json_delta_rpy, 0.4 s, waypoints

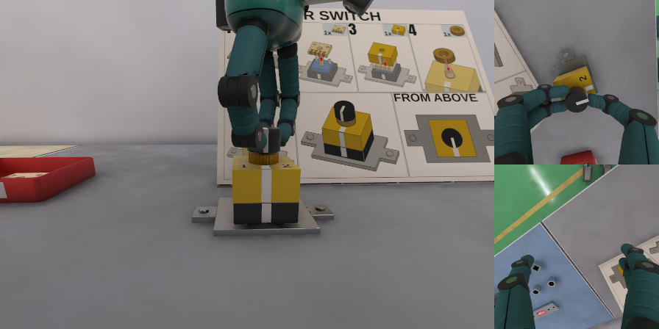R 489 -234 177, 0 0 -100, 0 100 0, 126, tips 0 -75 146, 12 74 147, -12 74 147. L 367 125 69, 0 0 -100, -99 -10 0, 23, tips 0 22 130, 12 -18 131, -12 -19 131. Base. Camera 172 43 105, 86 44 -24, 45 -89 0

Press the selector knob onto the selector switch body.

{"right": {"position": {"x": 0.0, "y": 0.0, "z": -0.5}}, "left": {"position": {"x": 0.4, "y": -0.9, "z": 11.9}, "rotation": {"roll": -0.1, "pitch": 0.2, "yaw": 0.2}, "grip": 0.36, "thumb": {"thumb_x": 0.0, "thumb_y": 12.9, "thumb_z": 0.3}, "index": {"index_x": 0.0, "index_y": -13.0, "index_z": -0.4}, "middle": {"middle_x": 0.0, "middle_y": -13.0, "middle_z": -0.3}}, "base": {"forward": 0.2, "left": -0.2, "turn_left": 0.0}}
